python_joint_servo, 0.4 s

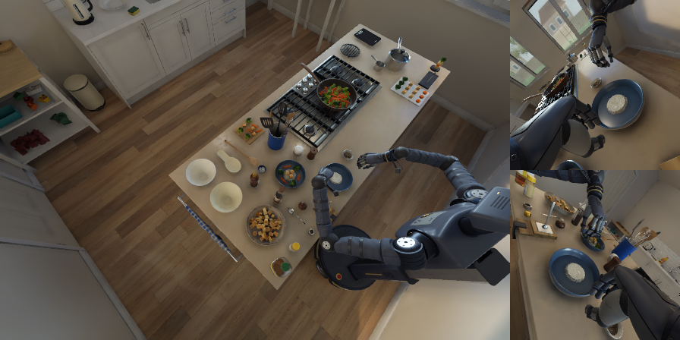R joints 51 45 -59 114 64 -55 4, 503 -70 1026, 8 15 -99, 55 82 17, 18, tips 15 30 124, 21 62 126, 4 63 125, -12 63 122, -28 65 109. L joints 35 35 -18 94 79 -85 -44, 544 195 1031, 4 -16 -99, -33 93 -17, 18, tips 15 -30 124, 21 -62 126, 4 -63 125, -12 -64 122, -27 -65 109. Torso joints 795. Base. Camera 333 838 2210, 36 -23 -91, -48 -88 3
right.servo_j([0.888, 0.779, -1.030, 1.981, 1.110, -0.954, 0.066])
right.gripper.move(0.018)
right.move_thumb(0.015, 0.030, 0.124)
right.move_index(0.021, 0.062, 0.126)
right.move_middle(0.004, 0.063, 0.125)
right.move_ring(-0.012, 0.063, 0.122)
right.move_little(-0.028, 0.065, 0.109)
left.servo_j([0.606, 0.604, -0.310, 1.643, 1.379, -1.481, -0.773])
left.gripper.move(0.018)
left.move_thumb(0.015, -0.030, 0.124)
left.move_index(0.021, -0.062, 0.126)
left.move_middle(0.004, -0.063, 0.125)
left.move_ring(-0.012, -0.064, 0.122)
left.move_little(-0.027, -0.065, 0.109)
torso.move(0.795)
base.move(0.000, 0.000, 0.000)

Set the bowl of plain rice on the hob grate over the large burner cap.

right.servo_j([0.924, 0.680, -1.049, 1.760, 1.472, -0.928, -0.477])
right.gripper.move(0.015)
right.move_thumb(0.015, 0.032, 0.124)
right.move_middle(0.004, 0.062, 0.125)
right.move_little(-0.028, 0.064, 0.109)
left.servo_j([0.784, 0.483, -0.419, 1.302, 1.536, -1.677, -1.211])
left.gripper.move(0.015)
left.move_thumb(0.015, -0.032, 0.124)
left.move_middle(0.004, -0.062, 0.125)
